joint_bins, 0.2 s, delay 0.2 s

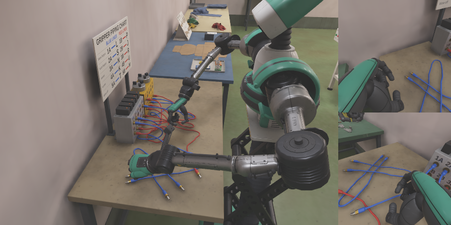R joints 74 59 -105 118 69 -24 42, 367 -47 118, -26 41 -87, 85 53 -1, 12, tips 17 28 106, 18 66 107, 7 43 74, -10 40 66, -21 40 59. L joints 70 92 -91 111 107 -26 11, 433 322 180, -1 -49 -87, -100 3 -1, 13, tips 18 -27 106, 17 -67 108, 6 -43 74, -10 -40 66, -22 -39 59. Torso joints 391. Base. Camera 232 952 818, 16 -84 -53, -98 -18 0

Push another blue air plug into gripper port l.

114 110 142 110 173 104 56 33 128 128 128 128 128 128 128 128 128 128 128 128 128 128 128 128 128 128 128 128 128 128 36 128 128 128 128 128 128 128 128 128 128 128 128 128 128 128 128 128 128 128
